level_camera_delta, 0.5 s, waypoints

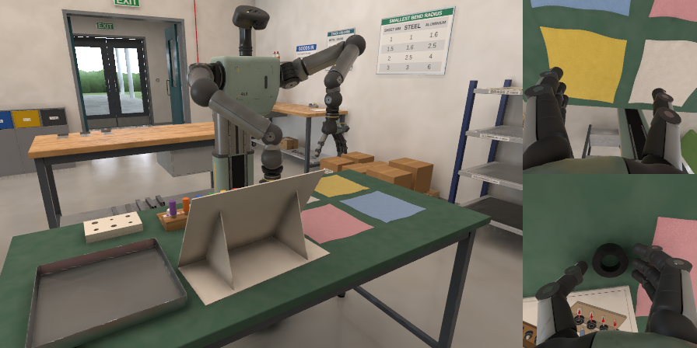R 43 512 1078, 3 100 1, 86 -3 51, 67, tips 0 -43 145, 23 41 146, 0 41 146, -23 42 146. L 312 343 1434, 0 100 0, -86 0 -51, 126, tips 0 76 145, 23 -74 147, 0 -74 147, -23 -74 147. Base. Camera 537, 0 30 95, 100 0 0

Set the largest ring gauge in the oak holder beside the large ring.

R500505500500500500498t500502500i500498500m500498500r500498500 L500500500500500500500 B500500500
